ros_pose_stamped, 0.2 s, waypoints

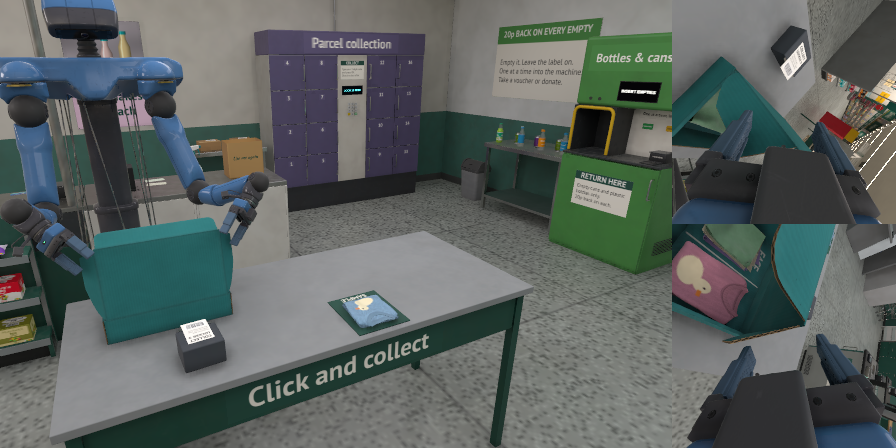R 564 -115 283, 36 62 -70, 58 44 69, 88. L 567 326 285, 40 -63 -67, 54 -44 72, 86. Base. Camera 1968 9 830, -84 43 -34, 46 89 -1
right_pose: {position: {x: 0.5643, y: -0.1148, z: 0.2833}, orientation: {x: 0.362, y: 0.848, z: 0.385, w: 0.049}}
right_gripper: {position: 0.0878}
left_pose: {position: {x: 0.5668, y: 0.3257, z: 0.2850}, orientation: {x: 0.844, y: 0.350, z: 0.069, w: 0.399}}
left_gripper: {position: 0.0864}
base: {forward: 0.0000, left: 0.0000, turn_left: 0.000}

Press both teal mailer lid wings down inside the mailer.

right_pose: {position: {x: 0.5646, y: -0.1049, z: 0.2848}, orientation: {x: 0.362, y: 0.848, z: 0.385, w: 0.049}}
left_pose: {position: {x: 0.5678, y: 0.3175, z: 0.2863}, orientation: {x: 0.845, y: 0.350, z: 0.069, w: 0.399}}
